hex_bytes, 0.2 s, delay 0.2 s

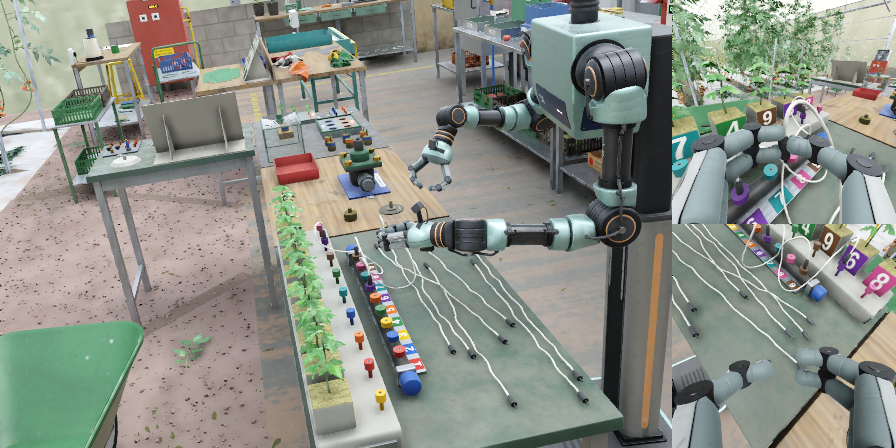R 175 704 1813, -45 74 -50, -86 -20 47, 20, tips 0 -19 129, 12 18 131, -12 18 130. L 32 678 1478, -82 14 55, 55 0 83, 2, tips 0 11 129, 12 -7 131, -12 -9 131. Base. Camera 843, -5 40 92, 99 12 0

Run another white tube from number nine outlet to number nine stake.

800800800800800800D7680080080080080080080080080082E7C5A5B7FF84B7FDFFF800800800800800800800800800800800800
